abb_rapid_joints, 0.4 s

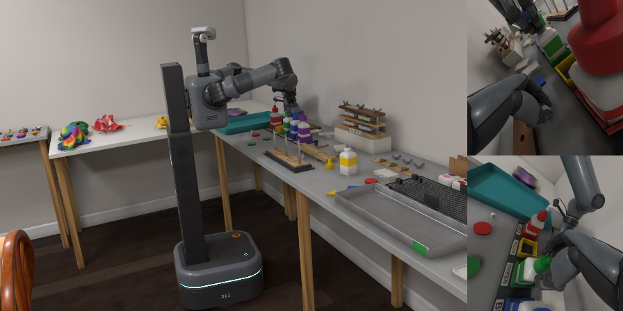R joints 102 38 -94 103 96 -34 10, 517 141 133, 1 -1 -100, 25 97 -1, 43, tips 16 17 123, 26 76 124, 6 77 124, -13 41 66. L joints 78 69 -93 78 141 -55 -79, 600 283 19, 1 0 -100, -14 99 0, 4, tips 17 -36 123, 24 -57 124, 6 -57 124, -14 -42 57. Torso joints 587. Base. Camera -246 -2224 669, 17 94 -29, 97 -21 -10
T_ROB_R: MoveAbsJ [101.8,38.1,-94.4,103.2,96.2,-34.0,9.9], vmax, fine, tool0;
T_ROB_R: g_MoveTo 43.4;
T_ROB_R: Set_thumb [16.3,16.8,123.2];
T_ROB_R: Set_index [26.2,76.4,124.4];
T_ROB_R: Set_middle [5.6,76.9,124.0];
T_ROB_R: Set_ring [-13.1,40.5,66.1];
T_ROB_L: MoveAbsJ [77.9,68.9,-92.9,77.8,140.6,-55.4,-79.1], vmax, fine, tool0;
T_ROB_L: g_MoveTo 4.4;
T_ROB_L: Set_thumb [16.6,-36.1,123.1];
T_ROB_L: Set_index [24.4,-57.1,124.5];
T_ROB_L: Set_middle [5.6,-56.9,124.2];
T_ROB_L: Set_ring [-13.5,-42.4,56.5];
Set_torso [586.7];
Set_base [0.0,0.0,0.0];

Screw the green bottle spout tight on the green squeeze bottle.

T_ROB_R: MoveAbsJ [84.1,25.5,-67.4,79.9,113.0,-69.1,-50.4], vmax, fine, tool0;
T_ROB_R: g_MoveTo 43.3;
T_ROB_R: Set_thumb [16.4,16.7,123.2];
T_ROB_R: Set_index [25.7,75.8,124.3];
T_ROB_R: Set_middle [5.6,77.0,124.0];
T_ROB_R: Set_ring [-13.2,40.6,66.8];
T_ROB_L: MoveAbsJ [77.7,69.0,-92.7,77.7,140.6,-55.4,-79.3], vmax, fine, tool0;
T_ROB_L: g_MoveTo 0.0;
T_ROB_L: Set_thumb [17.1,-45.2,120.1];
T_ROB_L: Set_index [24.4,-52.0,122.5];
T_ROB_L: Set_middle [5.6,-52.1,122.0];
T_ROB_L: Set_ring [-13.3,-41.7,57.0];
